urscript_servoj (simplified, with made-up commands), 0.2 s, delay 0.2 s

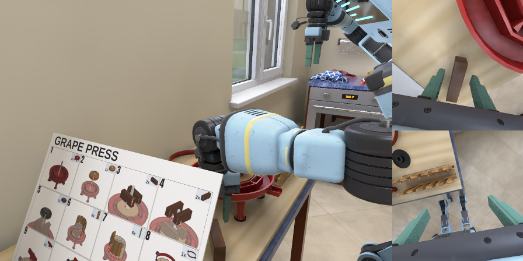R joints 159 32 -89 99 -53 105 -107, 412 -130 1175, 0 0 -100, 0 -100 0, 110. L joints 132 82 -108 99 91 -84 -32, 445 519 863, 0 0 -100, -75 -66 0, 48. Torso joints 368. Base. Camera 149 1008 1264, 55 -78 -31, -82 -57 -1
right: servoj([2.7707, 0.5562, -1.5503, 1.7335, -0.9236, 1.8300, -1.8707])
right: rq_move(0)
left: servoj([2.3018, 1.4384, -1.8880, 1.7325, 1.5834, -1.4584, -0.5621])
left: rq_move(143)
set_torso([0.368])
set_base([0.000, 0.000, 0.0000])

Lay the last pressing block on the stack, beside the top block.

left: servoj([2.2643, 1.4306, -1.8984, 1.7343, 1.5717, -1.4115, -0.5507])
set_base([0.000, 0.000, -0.0001])
